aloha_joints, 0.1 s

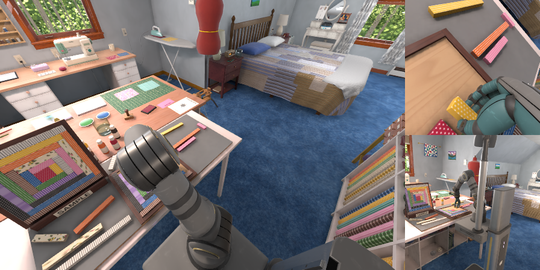R joints -29 23 -41 113 3 47 78, 442 -69 61, 0 40 -92, 1 -92 -40, 18, tips 13 25 104, 20 55 105, 5 56 105. Torso joints 553. Base. Camera -4 99 670, 49 -52 -70, -73 -69 0
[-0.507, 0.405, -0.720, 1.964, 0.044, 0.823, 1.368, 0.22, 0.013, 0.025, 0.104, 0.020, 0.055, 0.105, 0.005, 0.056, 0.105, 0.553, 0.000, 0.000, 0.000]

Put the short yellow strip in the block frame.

[-0.509, 0.404, -0.720, 1.966, 0.043, 0.822, 1.370, 0.04, 0.014, 0.034, 0.102, 0.019, 0.050, 0.104, 0.005, 0.051, 0.103, 0.553, 0.000, 0.000, 0.000]
